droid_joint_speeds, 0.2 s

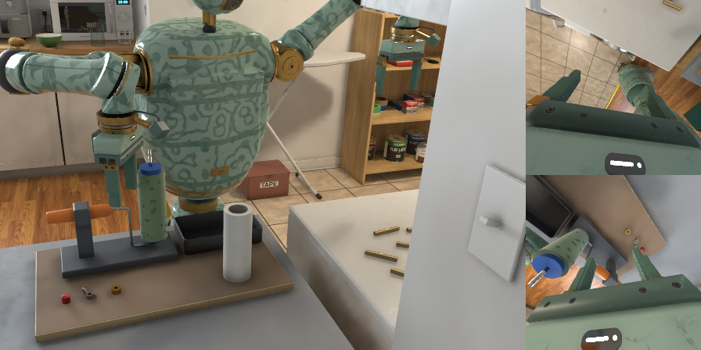R joints 122 59 -105 90 -118 117 -60, 519 -376 209, 0 -1 -100, 78 -63 1, 66. L joints 3 131 14 106 162 -101 53, 411 389 305, 0 0 -100, 0 -100 0, 110. Torso joints 282. Base. Camera 1393 -608 635, -78 48 -40, 51 86 4

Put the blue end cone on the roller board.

[0.52, -0.10, -0.02, 0.04, -0.03, 0.58, -0.17, 0.40, 0.00, 0.00, 0.00, 0.00, 0.00, 0.00, 0.00, 0.00, 0.000, 0.000, 0.000, 0.00]
